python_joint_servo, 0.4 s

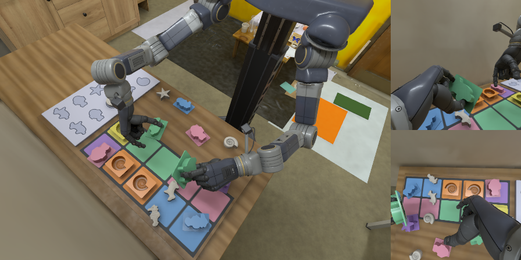R joints 13 73 -40 52 61 -100 56, 603 -66 173, -45 60 -66, 74 -16 -65, 56, tips 15 -2 124, 15 95 125, 6 43 74, -10 40 66, -21 39 59. L joints 45 38 -49 90 72 -43 -2, 616 118 182, 33 -71 -62, -85 7 -53, 33, tips 15 -14 124, 15 -77 125, 6 -45 62, -10 -43 56, -22 -42 51. Torso joints 592. Base. Camera 812 249 783, -45 -30 -84, -63 78 6
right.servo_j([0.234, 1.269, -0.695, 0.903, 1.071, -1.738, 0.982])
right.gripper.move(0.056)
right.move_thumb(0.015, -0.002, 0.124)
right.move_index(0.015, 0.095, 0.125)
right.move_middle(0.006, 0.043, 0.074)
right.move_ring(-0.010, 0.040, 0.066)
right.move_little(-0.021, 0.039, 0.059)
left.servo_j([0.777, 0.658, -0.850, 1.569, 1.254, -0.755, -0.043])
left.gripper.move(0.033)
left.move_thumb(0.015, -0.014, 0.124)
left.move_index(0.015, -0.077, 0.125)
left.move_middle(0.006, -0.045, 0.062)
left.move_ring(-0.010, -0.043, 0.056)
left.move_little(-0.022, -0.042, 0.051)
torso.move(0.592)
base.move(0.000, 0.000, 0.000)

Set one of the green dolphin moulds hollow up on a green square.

right.servo_j([0.100, 1.322, -0.581, 0.728, 1.181, -1.752, 1.184])
right.gripper.move(0.057)
right.move_index(0.015, 0.095, 0.126)
right.move_ring(-0.010, 0.040, 0.067)
left.servo_j([0.811, 0.519, -0.763, 1.564, 1.663, -0.704, -0.382])
left.gripper.move(0.018)
left.move_thumb(0.016, -0.029, 0.122)
left.move_index(0.016, -0.063, 0.123)
left.move_middle(0.006, -0.045, 0.063)
left.move_ring(-0.010, -0.043, 0.055)
